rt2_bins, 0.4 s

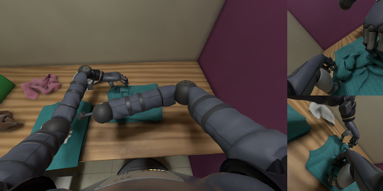R 417 112 51, -1 -14 -99, 100 3 -1, 42, tips 15 18 124, 21 74 125, 5 75 125, -13 73 122, -28 75 109. L 594 94 51, -1 -39 -92, -12 91 -39, 43, tips 15 -18 124, 21 -76 125, 4 -75 125, -12 -71 122, -28 -74 110. Base. Head -5 54. Camera 123 -6 608, 58 -5 -81, -8 -100 0

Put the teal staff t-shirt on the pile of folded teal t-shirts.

0 128 128 128 128 128 128 147 128 128 128 128 128 128 127 127 128 128 128 128 128 128 128 129 132 128 133 128 128 149 128 127 128 128 129 128 128 129 128 128 127 128 128 127 128 128 128 128 128 128
